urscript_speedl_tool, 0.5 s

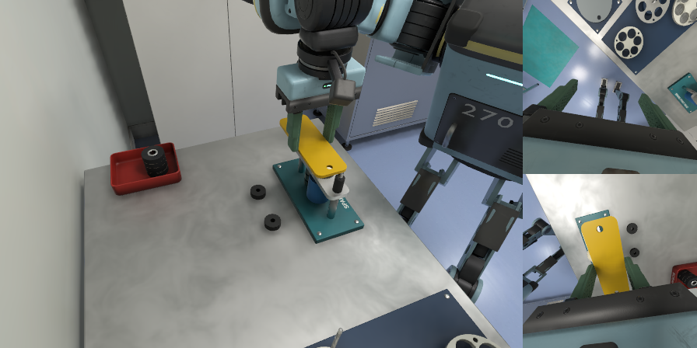R 81 334 414, 0 100 0, -94 -1 -35, 51. L 366 274 159, 0 100 0, -78 0 63, 110. Base. Camera 491, 0 71 71, 100 -1 0

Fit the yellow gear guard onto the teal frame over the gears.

speedl(in_tool([-0.009, -0.049, 0.024, 0.00, 0.00, 0.00]), a=5) # right
rq_move(160) # right
speedl(in_tool([0.000, 0.000, 0.000, 0.00, 0.00, 0.00]), a=5) # left
rq_move(0) # left
set_base([0.000, 0.000, 0.000])
